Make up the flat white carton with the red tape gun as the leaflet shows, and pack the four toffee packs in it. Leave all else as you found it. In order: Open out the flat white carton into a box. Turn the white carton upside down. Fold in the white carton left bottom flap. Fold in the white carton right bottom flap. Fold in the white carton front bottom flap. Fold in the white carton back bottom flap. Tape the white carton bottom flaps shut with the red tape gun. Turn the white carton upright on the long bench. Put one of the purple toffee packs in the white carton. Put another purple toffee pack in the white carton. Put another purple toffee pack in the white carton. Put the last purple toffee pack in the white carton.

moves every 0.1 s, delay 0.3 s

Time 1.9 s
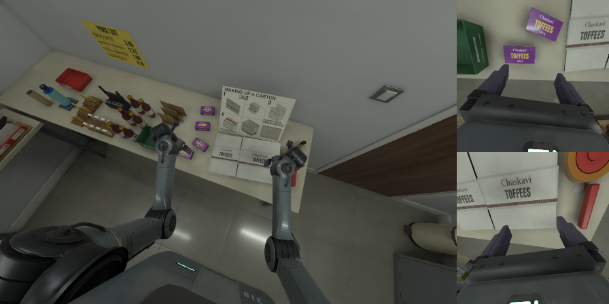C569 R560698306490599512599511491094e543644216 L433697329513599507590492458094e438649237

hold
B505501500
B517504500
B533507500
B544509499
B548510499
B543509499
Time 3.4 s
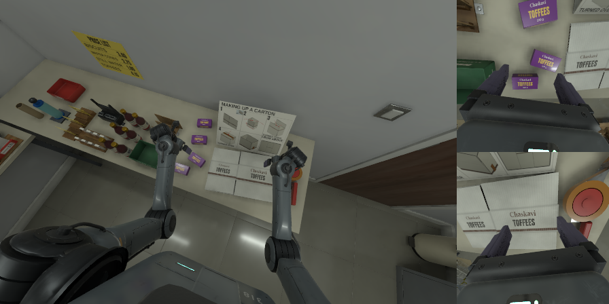C569 R560698306490599512599511491094e543644216 L433697329513599507590491458094e438649237

R503501498501484493460 L502502498501516505460
R506502497502467487460 L504503496503532510460
R508504495502461485460 L504504494503537511460
R507503496503462485500 L504504495503537511500
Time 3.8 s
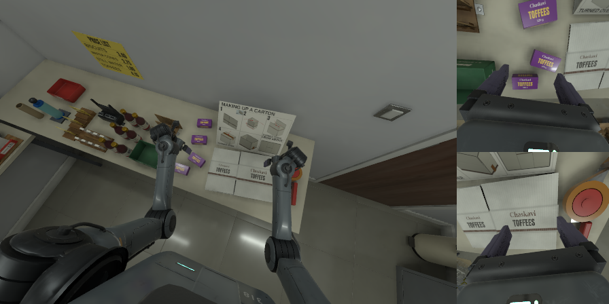C569 R560698306491599512599509494094e543644216 L434697329512599507589492455094e438649237

R507502497502462484460 L503503496502537512460
R507502497501462484460 L504503496501537512460
R507502498501462484466 L504503496501538512460
R506502498500462483500 L504502497501538512460
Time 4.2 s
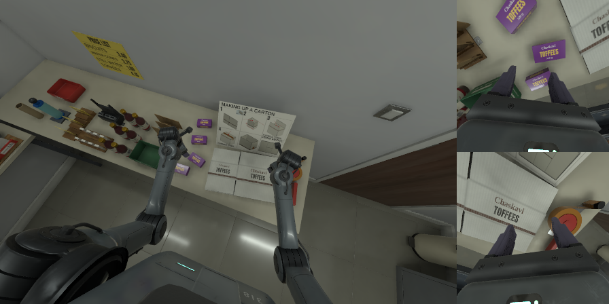C569 R563699304507599515586486550067e550647209 L435699327498600508551508414060e430650233

R506502497499463483500 L504503497500538513460
R506501499499463483500 L504503498500538513466
R505501500499463482500e537492488 L504502498500538513500
R505501499499463482500e540489490 L504502498499538513500
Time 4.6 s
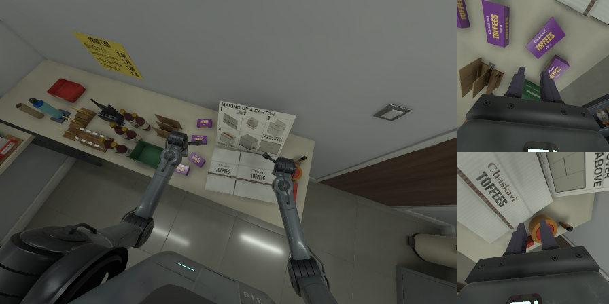C569 R566700303522595524537469587026e561647201 L437700326485598514493513401027e418649232

R505501499498463482500 L505502498499538513500
R504500499498464482500 L505502498499537513500
R503501499498464482500 L504502498498537514500
R504501500498463482500 L505501499498538514500
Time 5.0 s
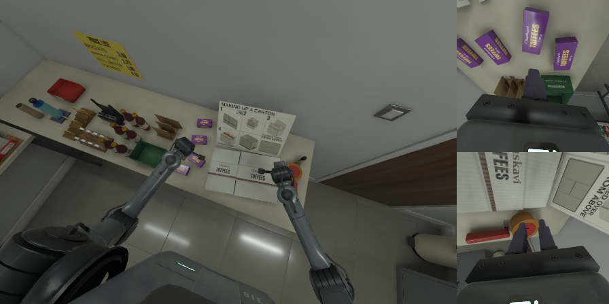C569 R569700303530588538475469592026e577644196 L439701325476594525437505423000e404645235

R503501500498463482500 L506501499498538514500
R502501499498464482500e533474505 L506502498498537514500e475477529
R501501499498464482500 L507502498498537513500e477474532
R502501499497463482500 L507502499497538513500
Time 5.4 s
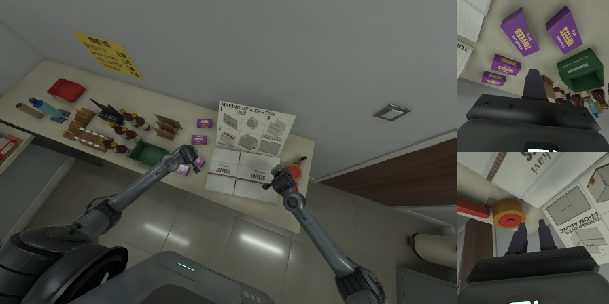C569 R570701303528581552423486563026e594635196 L441702324474589537406485471000e392638242

R501502498497463482500 L507503498497538513500
R501502497498463483500 L507503497497537512500
R501502498498462483500 L507503497497537512500
R501502497498462483500 L509503496496537512500
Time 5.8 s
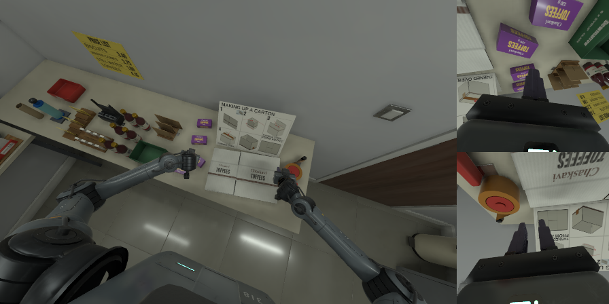C569 R571701302518576563402513511026e607625198 L444703323481586548410465527000e381627255

R501502496499462485500e515479505 L509503495496537511500
R501503496499461486500 L509504494495538511500
R501503495499461486500 L508504494495539511500
R500503494499461486500 L509504494495539510500
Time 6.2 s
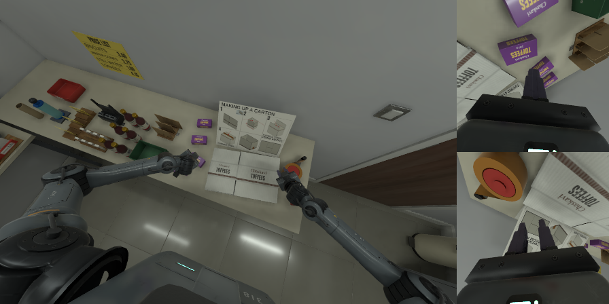C569 R571702300500575566418538457026e614616199 L448704321493586551447454571000e377616266

R501503493499461487500 L509504493495539510500
R501503494500461489500 L510505493495539510500
R502503493500461490500 L510505492494539509500
R502504492501461491500e501486521 L510505491494540508500
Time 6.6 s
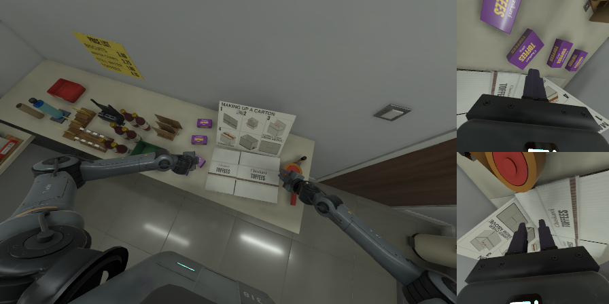C569 R571704298478578558466550420026e619608202 L452706318507590544504456590000e375610271

R503504492503461492500e500486523 L509505491494541508500
R504504491504461492500 L510505490495541507500
R504504491504462493500 L510505490495540506500
R505504491505463494500 L509505490495540506500e517497517
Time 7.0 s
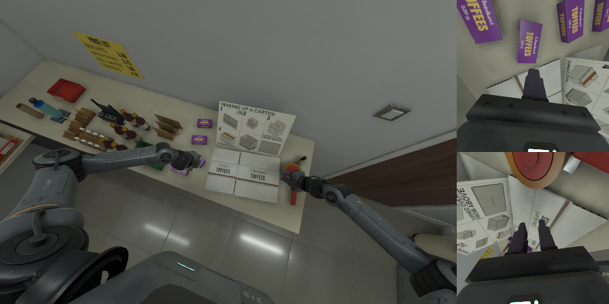C569 R572705295460582541524552418026e620602209 L456708315517594528561467572000e377607276

R505506492507464495500 L509507490496539505500
R505509492508467496500 L509509491497537504500
R504515492507472497500 L507515491497531503500
R503518494505479498500 L505519495498523502500
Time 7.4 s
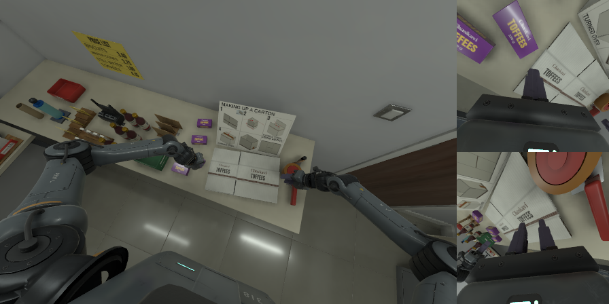C569 R575707291450584521569553450026e618598219 L460710311520598509595479525000e383606282

R502512498503488499500 L503513497499512501500
L501504499500504500500
L500500500
hold
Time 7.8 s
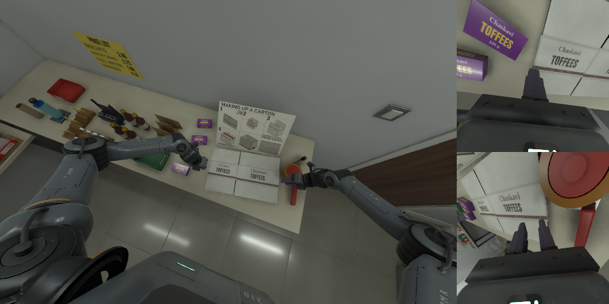C569 R576713288447585509583553485026e614598228 L463717307517598497597483485000e391609287

L500500500
R500505500e501504500 L500505500e500504501
R500513500e500512500 L500513500e500513501
R499520499e500519500 L500520500e500520500
R500522500e500522500 L499522499e500522500
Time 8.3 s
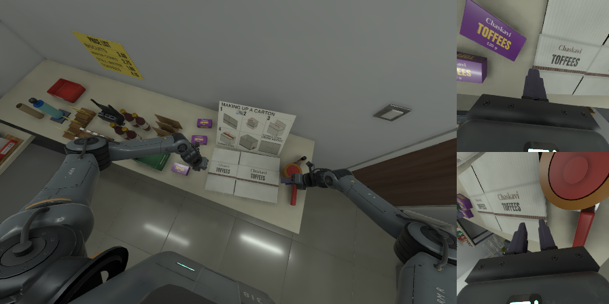C569 R576714288447585509583553486026e613598229 L463717307517598497597482483000e392609287

R500520500e501521499 L500520500e499521500
R500514500e501514499 L500513501e499515500
Re501506500 L500506500
hold
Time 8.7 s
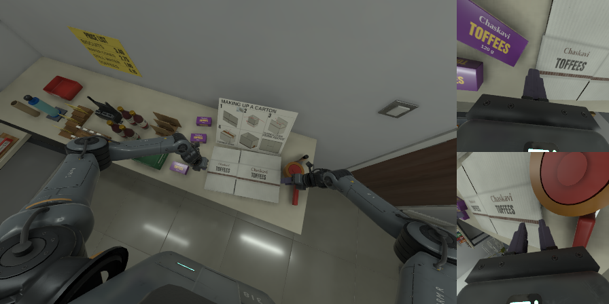C569 R576714288448585509583553486026e613598229 L463718307517598497597483483000e392609288

L500500500
hold
hold
R497506500 L500506500
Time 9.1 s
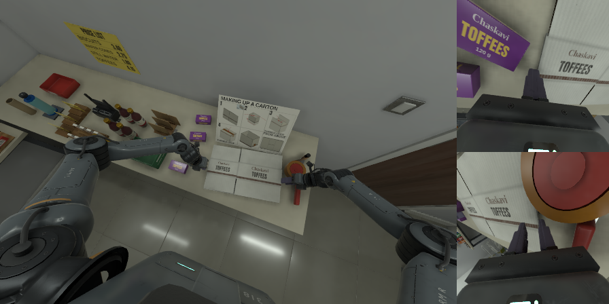C569 R577713288448585509583553486026e613598229 L463717307517598497597482483000e392609288

R495512500 L501511499
R493513500 L501511498
R493510501500500499500 L503509499
R493504502 L504506500
R493498502 L504502499
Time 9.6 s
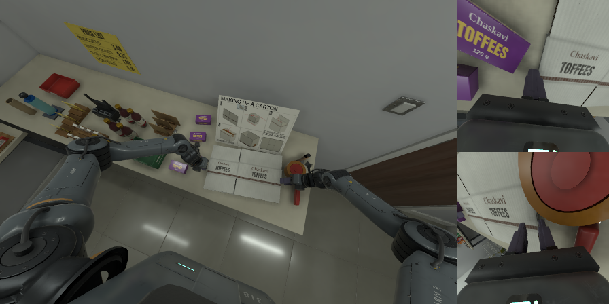C569 R575716288447585509583553486026e612600229 L463720307517598497597483483000e393610287

R493494502 L503500499
R493491501
R494489501
R494488501
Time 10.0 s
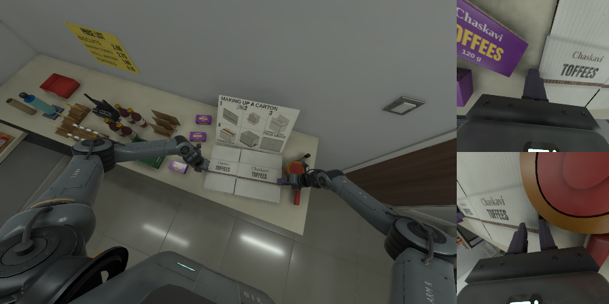C569 R572718288448585509584552486026e610601230 L464722307517598497597483483000e395611287

R494486501
R493483501
R493481501
R493479502
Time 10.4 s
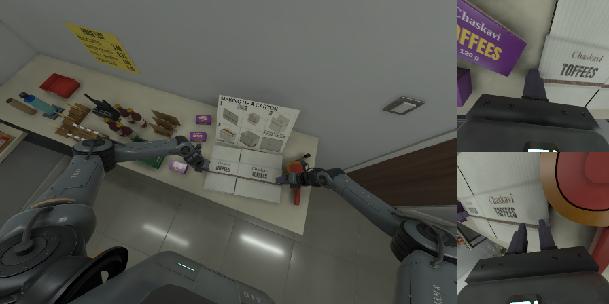C569 R569714289448585509584553486026e612599230 L465722307517598497597483483000e395612287

R492476502
R493476501
R496485501
R498495500
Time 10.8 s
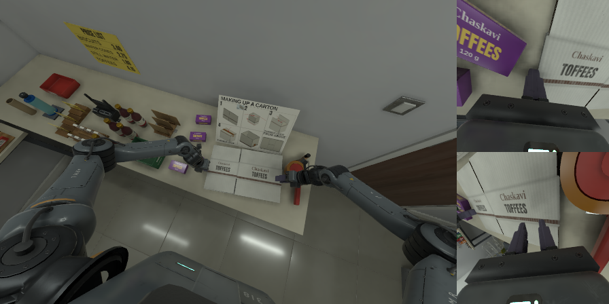C569 R566705289448585509584553486026e615594228 L465722307517598497597482483000e395611287

hold
hold
R512510498 L498500501
R523521496 L496501501
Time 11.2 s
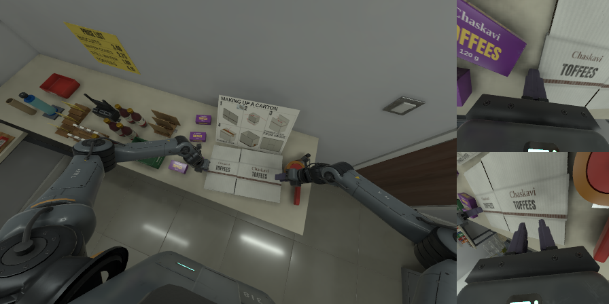C569 R564698290448585509584552486026e617591227 L465722307517598497597482483000e395612287

R526527494 L497502500
R523529495 L499503500
R515526497 L500503500
R507520499 L500503500
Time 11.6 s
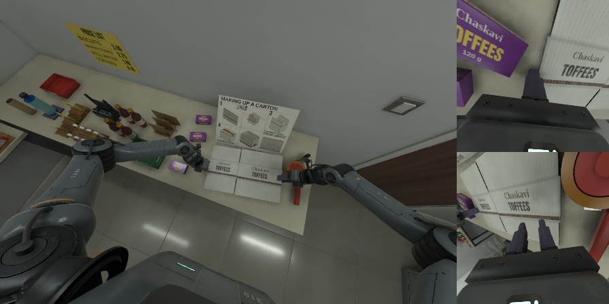C569 R569703289448585509584553486026e616592227 L464722307517598497597482483000e394611287

R502512500
R501505500
R501502500
hold
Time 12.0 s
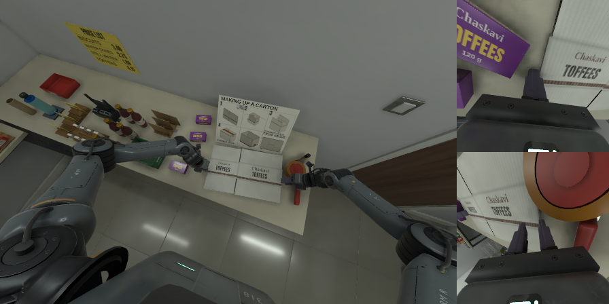C569 R576714288448585509584553486026e613599228 L464723307517598497597482483000e395612287

hold
hold
R498506500 L500501500
R496511500 L500500500
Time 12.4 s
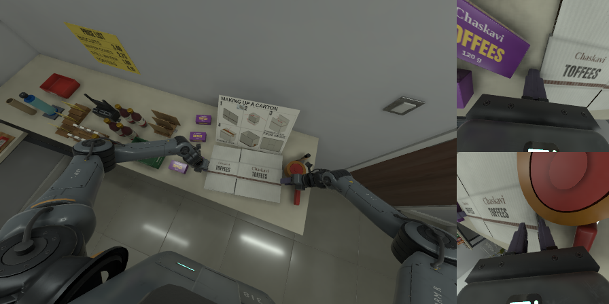C569 R576715288448585509584553486026e612599229 L464723307517598497597482483000e395612287

R494511500 L501500500
R495507501 L503500499
R494504501 L504500499
R494502501 L503500499
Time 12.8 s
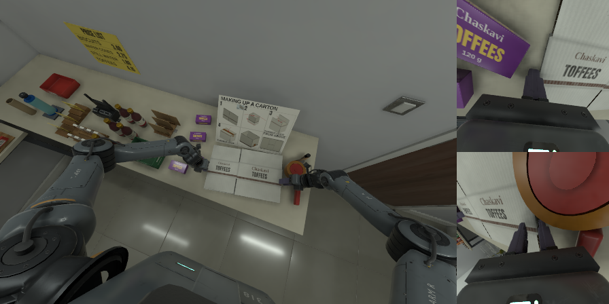C569 R575718288448585509584553486026e611601229 L464723307517598497597483483000e395612287

R494500502
R494498502 L502500500
R492495502500500501500
R491492501
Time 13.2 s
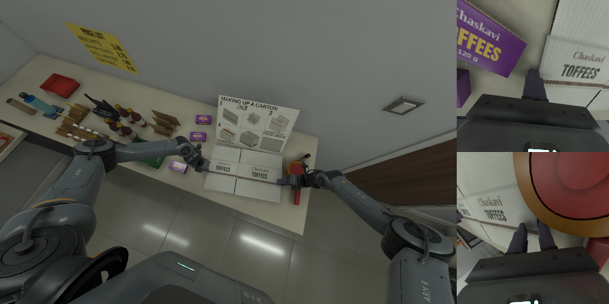C569 R573720288449585509584552486026e609603230 L465723307517599497597483483000e395612287

R490490502
R489489502
R488487503
R487486502
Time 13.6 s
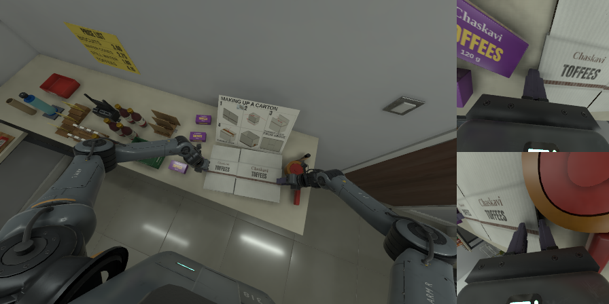C569 R572718288449586509584551485027e610602230 L464723307516599497597484483000e395612287

R485485502
R484483503
R482480503
R481479503e505489500
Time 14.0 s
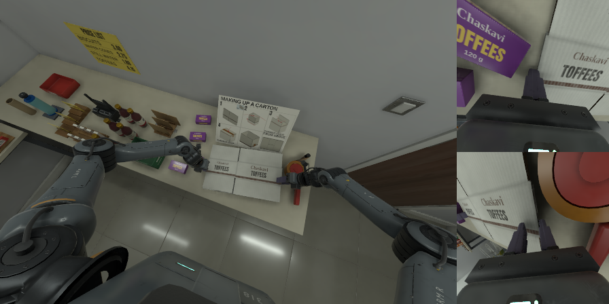C569 R570713289450586509585550485028e612599229 L464723307515599497597484483000e395612287

R480477503
R479477503501499504507
R486486502
R490495501500500503507
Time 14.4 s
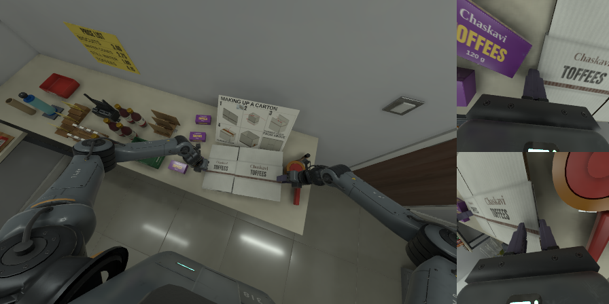C569 R568704289451587509585550485027e615594228 L463723307515599498597485483000e395612287

hold
L507501498499500498500
hold
hold
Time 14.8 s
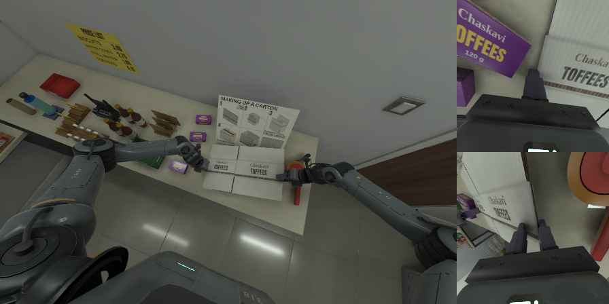C569 R566699289449586509584552485027e617590227 L463723307515599497597485483000e395612287

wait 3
R491500501500499501511
R489499501
R487499501
R485499501
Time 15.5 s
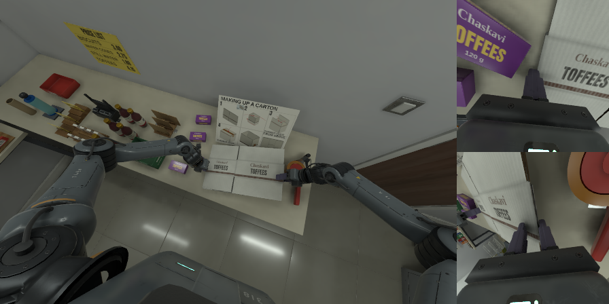C569 R566699290449586509584552485027e617591227 L463723307515599497597485483000e395612287

R484500501
R491500501
hold
hold
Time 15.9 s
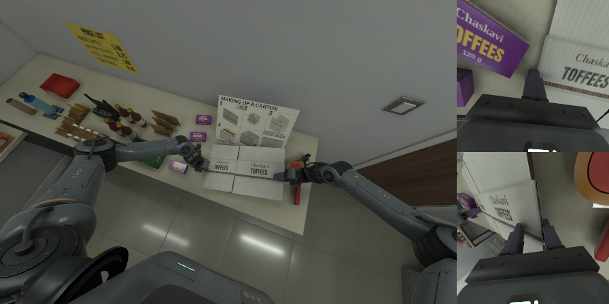C569 R564698290449586508585551485040e617590228 L464723307516599497597484483000e395612287

R489499501501500502510
R486498501501500502522 L505502498
R487497501
R488498501 L505502498
R489505501
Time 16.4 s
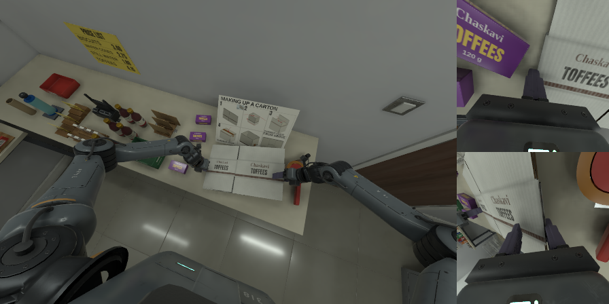C569 R562698290449586509585551485052e617591228 L464723307516599497597484484000e395612287

R490512501
R490515500
R489514500
R492510500
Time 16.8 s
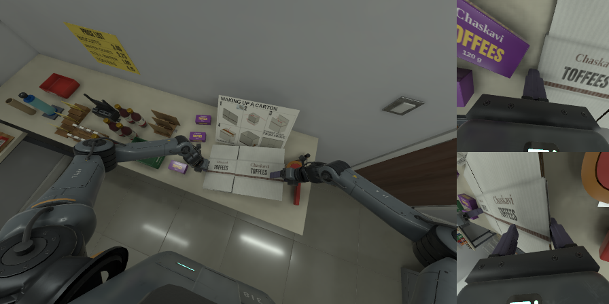C569 R561698290450586509585551485064e616591228 L464723307516599497597484484000e395612287

hold
hold
hold
R498485500501500508474 L511501497499500496500
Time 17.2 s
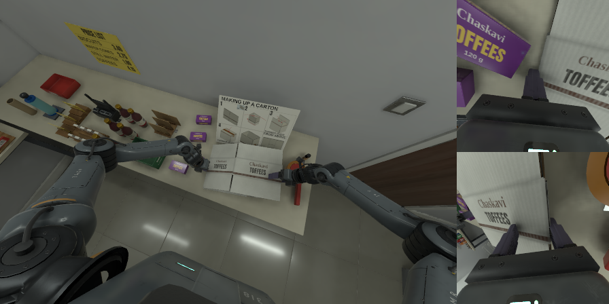C569 R560703290449586509584552485063e614594229 L464723307516599497597484484000e395612287

R498470500502500514471 L516499496499500493500
R496465500503500516500 L519498496499500490500
R489467502503500515500 L517497497498500487500
R482472503502499512500 L513495498497500485500
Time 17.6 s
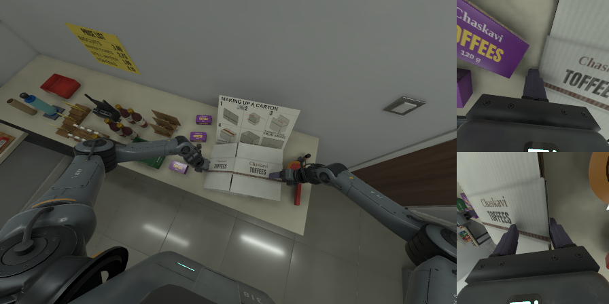C569 R560699290443582510580558486062e615594228 L465723307518598496597481484000e395612287

R479476504502499508488 L512494498497500483500
R478481504 L515493498497500481500
R476486504500500501500 L517492498496501480500
R474491504499500498500 L514491499497501480500
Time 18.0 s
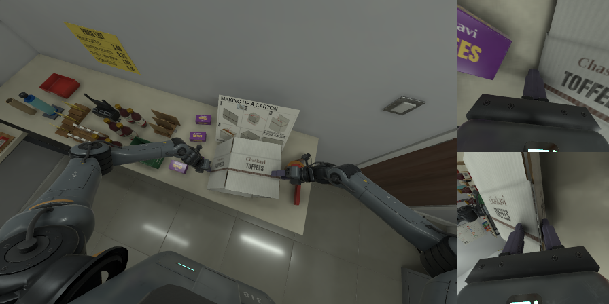C569 R555686291429570512569572488038e619591223 L471722305536593493592463485000e392613285

R475494504499500497490 L511491499497500481500
R476499503499500496500e493498513 L509490497497500481500
R476504503499500495495 L508488498497500481500
R476508503499500495493 L503487498496500481500
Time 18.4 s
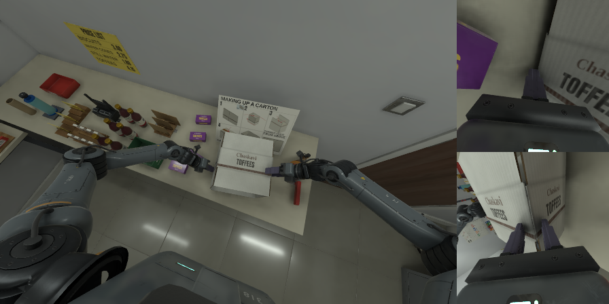C569 R546680293429569512568572488033e619590223 L476719305560579489578439487000e388614281

R476512502499500495500 L498487499496500482500
R476517502 L488486501497500483500
R476521502 L478486503498500485500
R479525501499501499500 L474487504498500489500
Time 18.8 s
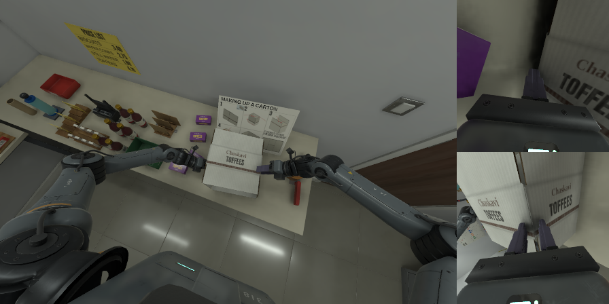C569 R535679295433573512572568488027e616590229 L478714304580559486558419491000e386616277

R482522501500500502500 L476489502498500493500
R490514501501500503500 L483493501499500496500
R497506500
hold
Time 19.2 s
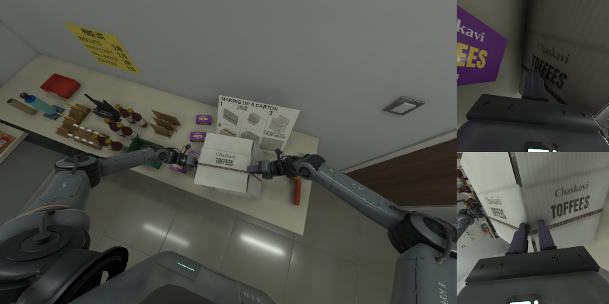C569 R524686296433573511572568487024e610596235 L469708306590542485541409493000e383615274

R501500500500500500503
R501501500
hold
R500500500500500500500 L500500500
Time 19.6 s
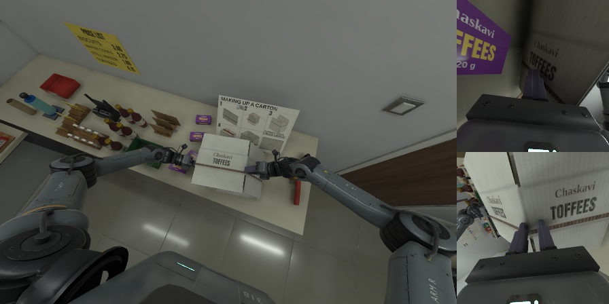C569 R522689297431571512570570488024e607599235 L466707306591539484539408494000e381614273

R502499500501500504503 L500498499
R504498499502500509500 L501495499
R505498499502500512500 L501494498
R505498499502500512500 L501494498500500499500
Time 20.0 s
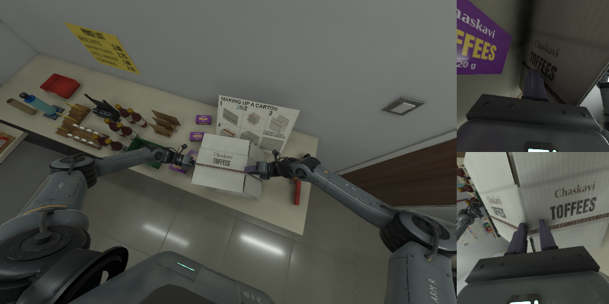C569 R522689297430570512569571488027e608599235 L466707306591540484539408494000e381614274

R511494499503500514500 L505494497
R517489497503500517500 L512494496
R522488495503500518500 L516495496
R523489496503500518500 L517496495
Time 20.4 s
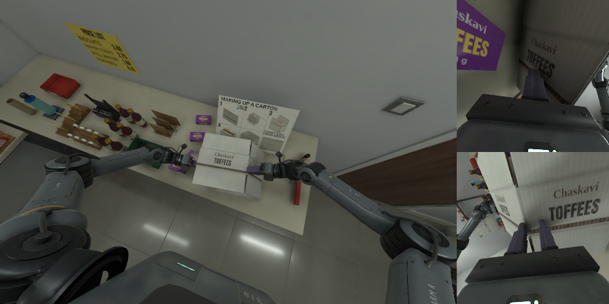C569 R525687296419556514556583490027e609602231 L467705305591539484539408494000e379613273

R523491496503500518500 L515498496
R523492496504500518500 L515499496
R524494495504500518500 L516500496
R524495495503500518500 L515501495
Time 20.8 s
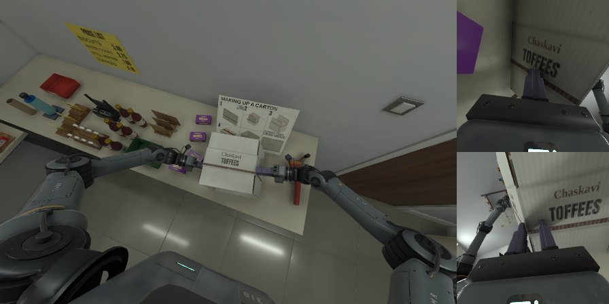C569 R535682295407532516531595494027e612606224 L473702303591539484538408494000e379613273

R522499496503500517500 L514502496
R520504497503500515527 L512502497
R514514497502500510500 L510502498
R507524498 L507502498
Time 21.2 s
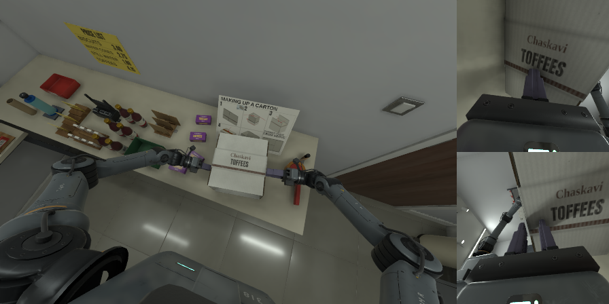C569 R546680293402505517505600499027e609612221 L480703301591539484538408494000e381615273

R500530499499500499500
R495533501499500496500 L502501499
R492530502499500494500 L503500499
R491524502499500495500 L505500499
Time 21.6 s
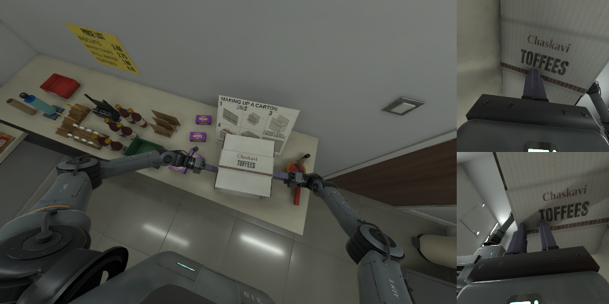C569 R552687292402493517493600502036e598620225 L483703301591539484538408494000e383617273

R493515502499500496500 L507500498
hold
R495505501
hold
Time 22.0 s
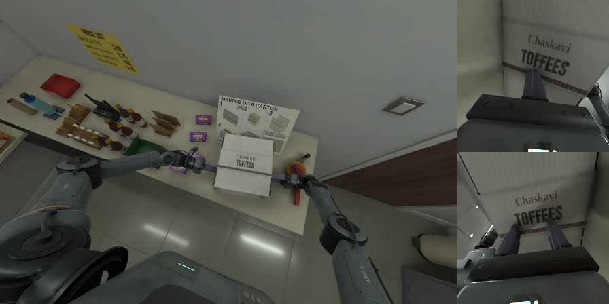C569 R550697292401498517498600501054e584627231 L483704301591539485539408493000e383617273

hold
R495498501497500499500 L507494498
R495491501495500499500 L507487497
R495483501491500501500 L507480498
